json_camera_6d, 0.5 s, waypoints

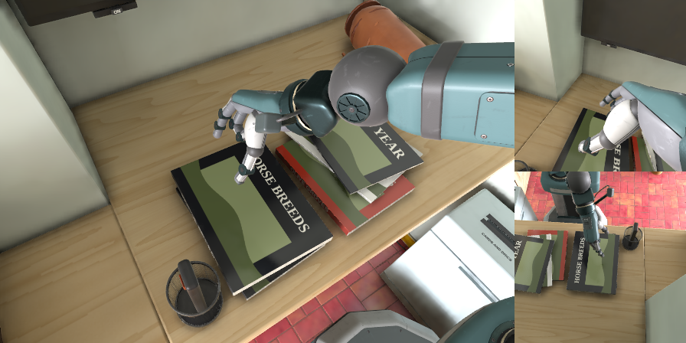R -41 -29 496, -44 66 60, -40 -75 53, 53, tips 15 0 124, 16 93 126, 6 43 74. Camera 614, 4 -57 -82
{"arm": {"position": [-0.041, -0.029, 0.496], "rotation": [-0.800, 0.011, -0.599, -0.405, -0.748, 0.526], "gripper": 0.053, "thumb": [0.015, 0.000, 0.124], "index": [0.016, 0.093, 0.126], "middle": [0.006, 0.043, 0.074]}}

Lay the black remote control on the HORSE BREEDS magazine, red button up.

{"arm": {"position": [-0.079, 0.111, 0.424], "rotation": [-0.686, -0.159, -0.710, -0.462, -0.659, 0.593], "gripper": 0.054, "thumb": [0.015, 0.000, 0.124], "index": [0.016, 0.094, 0.125], "middle": [0.006, 0.043, 0.074]}}
